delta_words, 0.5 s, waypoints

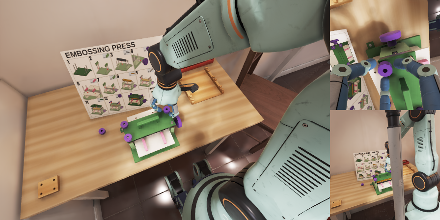R 7 507 299, 0 100 -1, -42 0 -91, 37, tips 0 -26 147, 23 13 147, -23 13 147. Base. Head -22 60. Camera 642, 0 87 50, 100 0 0

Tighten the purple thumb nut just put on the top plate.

R down 5 ccw 42 close 29t500509498i491495498m509495498 B500500500 E500499
